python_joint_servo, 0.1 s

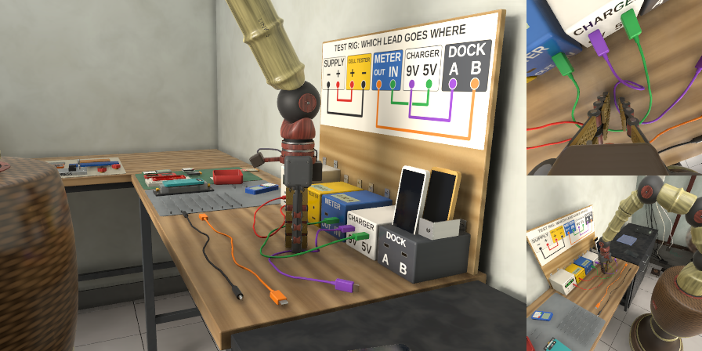R joints 36 31 35 84 1 30 23, 504 -347 23, 1 0 -100, -87 -50 -1, 17. Torso joints 266. Base. Camera -234 -738 328, 83 53 -20, 54 -84 0
arm.servo_j([0.636, 0.544, 0.614, 1.458, 0.009, 0.515, 0.405])
arm.gripper.move(0.017)
torso.move(0.266)
base.move(0.000, 0.000, 0.000)

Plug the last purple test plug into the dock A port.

arm.servo_j([0.635, 0.548, 0.614, 1.455, 0.009, 0.513, 0.405])
